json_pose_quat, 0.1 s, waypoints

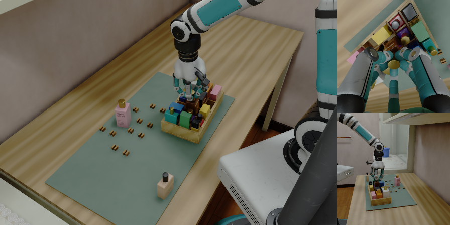R 455 135 900, -1 -13 -99, 81 58 -9, 17, tips 0 -16 146, 15 -5 146, 10 13 146, -10 14 146, -16 -5 146. Base. Camera -215 538 1545, 66 -31 -69, -42 -91 1
{"arm": {"position": [0.455, 0.135, 0.900], "rotation": [0.024, 0.453, 0.889, -0.061], "gripper": 0.017, "thumb": [0.000, -0.016, 0.146], "index": [0.015, -0.005, 0.146], "middle": [0.010, 0.013, 0.146], "ring": [-0.010, 0.014, 0.146], "little": [-0.016, -0.005, 0.146]}, "base": [0.000, 0.000, 0.000]}

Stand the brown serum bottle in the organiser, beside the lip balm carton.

{"arm": {"position": [0.455, 0.132, 0.892], "rotation": [0.024, 0.453, 0.889, -0.060], "gripper": 0.016, "thumb": [0.000, 0.010, 0.128], "index": [-0.015, 0.006, 0.122], "middle": [-0.012, -0.015, 0.119], "ring": [0.011, -0.016, 0.119], "little": [0.015, 0.004, 0.122]}}
